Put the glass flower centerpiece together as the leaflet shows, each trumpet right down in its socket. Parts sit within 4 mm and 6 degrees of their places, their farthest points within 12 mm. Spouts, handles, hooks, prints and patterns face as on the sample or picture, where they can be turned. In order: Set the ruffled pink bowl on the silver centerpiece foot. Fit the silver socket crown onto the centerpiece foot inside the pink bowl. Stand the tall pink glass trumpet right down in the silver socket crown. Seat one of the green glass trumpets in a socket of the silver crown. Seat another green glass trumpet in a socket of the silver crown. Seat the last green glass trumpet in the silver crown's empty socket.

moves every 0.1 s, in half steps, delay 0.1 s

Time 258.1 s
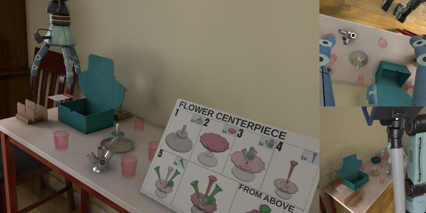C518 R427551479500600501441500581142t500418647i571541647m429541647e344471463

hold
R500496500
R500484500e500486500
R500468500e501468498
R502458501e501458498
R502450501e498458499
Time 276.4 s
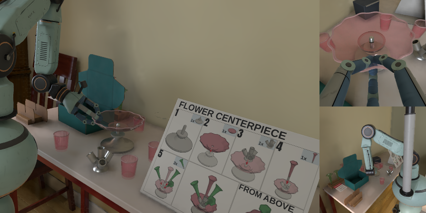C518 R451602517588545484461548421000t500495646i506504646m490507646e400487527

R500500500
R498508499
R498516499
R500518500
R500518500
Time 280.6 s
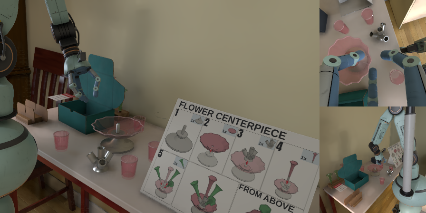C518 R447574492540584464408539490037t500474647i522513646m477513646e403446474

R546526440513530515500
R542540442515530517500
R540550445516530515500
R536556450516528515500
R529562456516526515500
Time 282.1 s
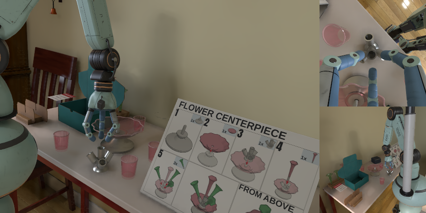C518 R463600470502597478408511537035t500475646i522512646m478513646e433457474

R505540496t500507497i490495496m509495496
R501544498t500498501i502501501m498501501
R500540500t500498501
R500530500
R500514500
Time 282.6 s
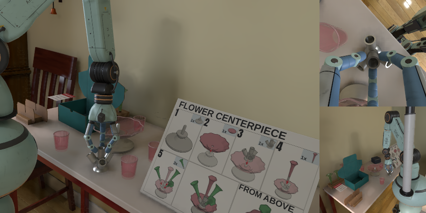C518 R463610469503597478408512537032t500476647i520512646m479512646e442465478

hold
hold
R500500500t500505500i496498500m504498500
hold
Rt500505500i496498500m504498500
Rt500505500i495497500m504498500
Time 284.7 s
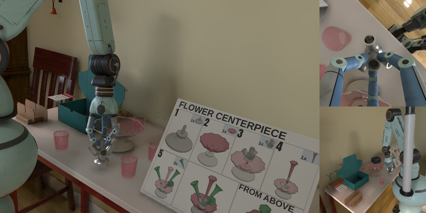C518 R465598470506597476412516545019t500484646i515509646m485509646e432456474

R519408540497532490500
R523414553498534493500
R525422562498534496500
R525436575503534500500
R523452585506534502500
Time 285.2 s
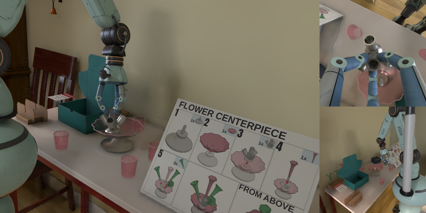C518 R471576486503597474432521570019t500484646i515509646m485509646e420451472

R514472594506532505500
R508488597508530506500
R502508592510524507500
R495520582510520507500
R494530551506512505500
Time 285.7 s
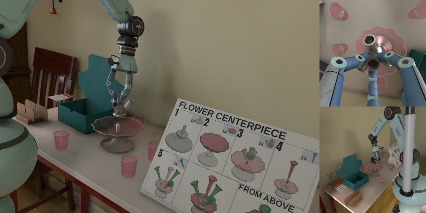C518 R472575511491598481451512586019t500484646i515509646m485509646e426457482

R497532520503506502500
R499520502
hold
hold
R500496500
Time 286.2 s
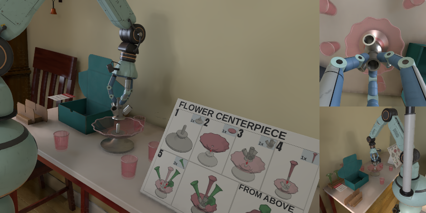C518 R471580514489598483453510588019t500484646i515509646m485509646e429459485

R500500500
R499512502504502498500
R496524502505506496500
R496524502505506496500
R497522500
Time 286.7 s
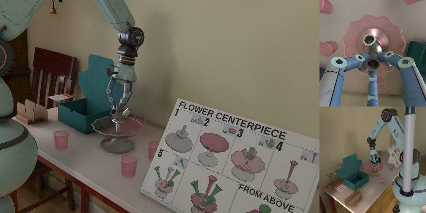C518 R471585514491599486456509589019t500484646i515509646m485509646e430460485

R500520500
R500520500
R500524500
R500530500
R500528500
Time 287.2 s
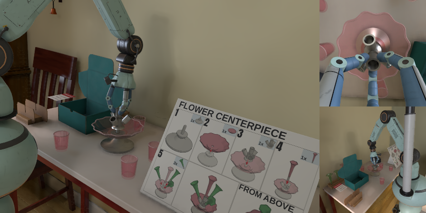C518 R471593514491599486456508590019t500484646i515509646m485509646e433464488

R498520499
R500508500
hold
hold
hold
R498500499t500507497i490495496m509494495
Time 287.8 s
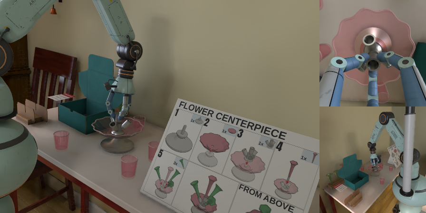C518 R471596514491599486456508590019t500484646i515509646m484509646e435466489

Rt500499500i499500500m501500500
Rt500498500i502501500m498501500
Rt500496500i504502500m497502500
Rt500490500i509505500m492505500
Rt500489500i509505500m491505500
Rt500492500i506503500m494503500
hold
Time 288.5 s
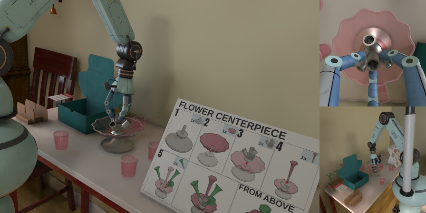C518 R471596514491599486456508590039t500472646i524514646m476514646e435466489

hold
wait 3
R500476500t500488500i511507500m489506500
R502450504500498500500t500479500i518511500m482511500
R504434518503488500500m483510500
R508432536504476498500t500489500
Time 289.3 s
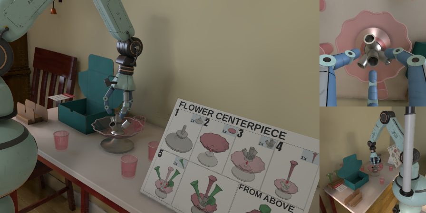C518 R471589515491599487455508589069t500457647i536521647m464521647e431461486

R512436550507470498500
R516442558507466498500i502501500
R516450561507462498500
R518456562507462498500
R518464565507464498500
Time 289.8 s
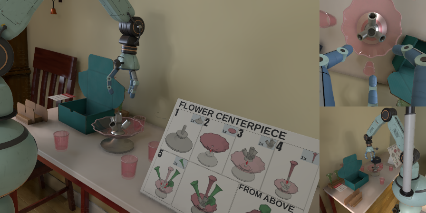C518 R475573529497600491430504571084t500450647i543525647m457525646e426459487

R520470566507464498500
R519478567508464499500
R520486569508464499500
R519494573507464498500
R519500577507464498500
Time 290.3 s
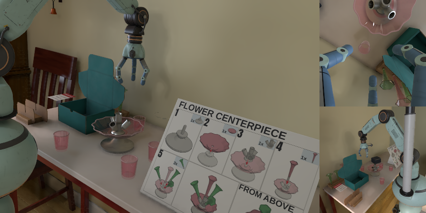C518 R480566548501600497409502542084t500450647i543525647m457525646e428465494

R519504577508466496500
R515504575508468496500
R511504561507474498500
R507504546506482499500
R505502524503492500500
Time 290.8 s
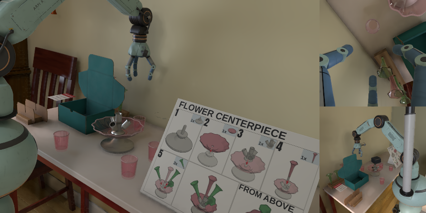C518 R484567568503600503401502515084t500450647i543525647m457525646e432474503

R502500507
hold
hold
R485502516500498500500
R468504536500494500500
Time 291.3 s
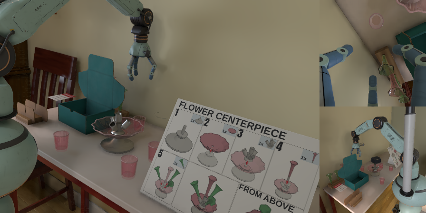C518 R483567571503600504401502512084t500450647i543525647m457525646e431475504

R450506555500492500500
R438508568501492498500
R431510570
R429510566500496500500
R424510563
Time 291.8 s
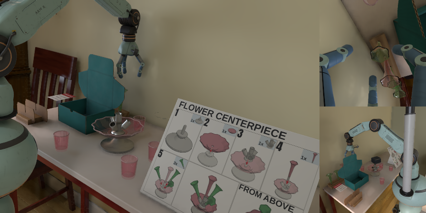C518 R467569588503600504400503506084t500450647i543525647m457525646e425480513

R424512560
R429512554
R436514547
R452512536
R466512527
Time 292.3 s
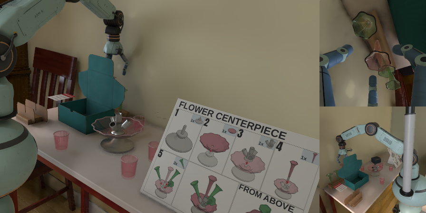C518 R448573602503600504400503506084t500450647i543525647m457525646e417485521

R483506515
R495502504
hold
hold
R500516500t500506500i495497500m505497500
R498536499502500501500t500512500i490494500m510494500
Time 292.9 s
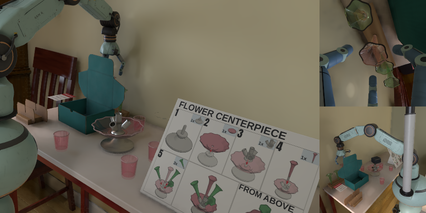C518 R446574604503600504400503506084t500450647i543525647m457525646e416487523

R498550499t500512500i490494500m510494500
R500554500t500512500i490494500m510494500
R500554500t500501500i499499500m501499500
R500552500t500505499i493496499m507496499
R500542500t500504500i496498500m504498500
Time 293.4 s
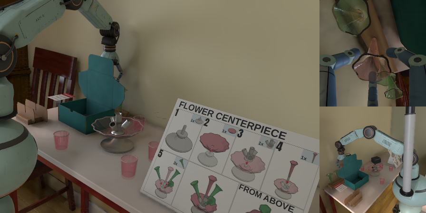C518 R446587604502600505400502506058t500464647i532519647m467519647e417492525

R500530500
R500516500t500501500i498499500m502499500
Rt500508498i489494497m510494497
Rt500504499i496497499m504497499
Rt500509498i490494497m510494497
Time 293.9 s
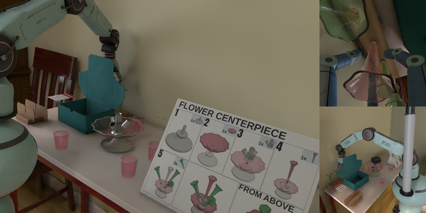C518 R446593604503600505400502506041t500471646i524514645m476514645e418494526

Rt500502502i499499502m501499502
Rm501500502
Rt500501501i499500502m500500502
Rt500505500i497498500m503498500
Rt500506500i495497500m504498500
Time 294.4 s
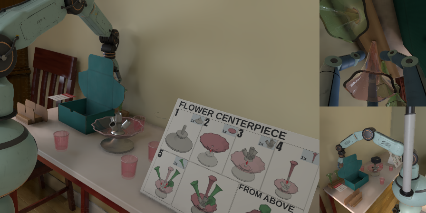C518 R446593604503600505400502506031t500476647i520511647m479512646e418494526

Rt500505500m504498500
Rt500505500i496498500m504498500
Rt500505500i495497500m504498500
Rt500500499i499500500m504498500
Rt500503498i496497498m504498498
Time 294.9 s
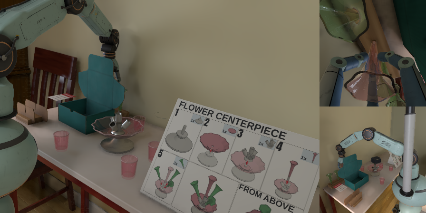C518 R446593604503600505400502506022t500482647i516510648m484510647e418494526

Rt500508496i490494494m509495495
R500500500t500512495i486492492m512493493
Rt500509496i489493494m509494495
hold
hold
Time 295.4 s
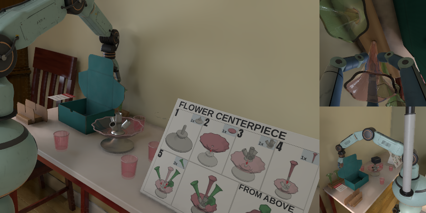C518 R446593604503600505400502506020t500482646i515509646m485509646e418494526

R500478500m509495495
R500458500
R500446500502500501500
R501436498504500501500t500509496m510494495
R506422495508500503500t500510496i487492493m512494494
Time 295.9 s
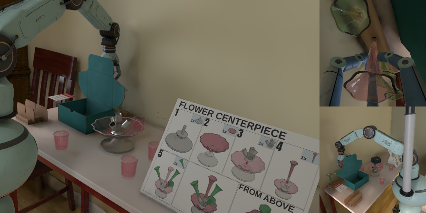C518 R446582604502600507400502506020t500482646i515509646m485509646e417488523

R512408491509502505500t500511495i486491492m513493493
R522402484511502506500t500512495i485490492
R530402478511502506500m513492493
R537408468509502505500
R542414459508502503500
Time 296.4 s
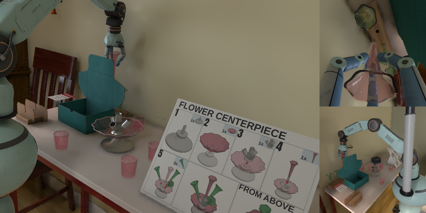C518 R452556599498599516400497508019t500483646i515509647m485509646e418474512

R545424449505502504500
R549434437503502502500
R548446428503504502500
R545456419
R540466409499504502500
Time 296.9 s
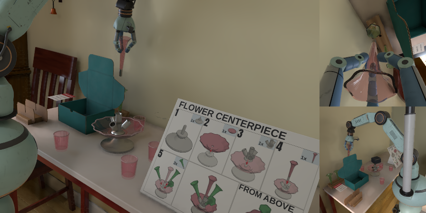C518 R465539581496598521401494510019t500483646i515509647m485509646e420462497

R534476403499504502500
R527488402497504500500
R521496400496504499500
R514504397494504498500
R508510398494504498500
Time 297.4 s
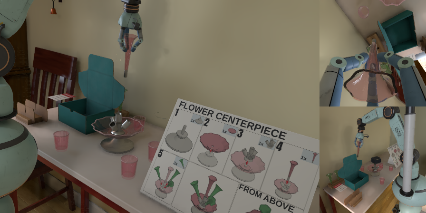C518 R472537553497598519401494514019t500483646i515509647m485509646e417452480

R504518400491504498500
R500524399490506497500
R496528401490506497500
R492530405490504497500
R491538410488504496500
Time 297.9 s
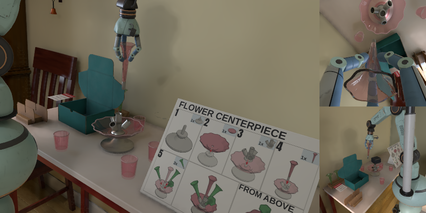C518 R472544526500599511402498519019t500483646i515509647m485509646e410446469

R491542423486504495500
R494540452i486489491m513493493
R497534480496500499500
R499522494
hold
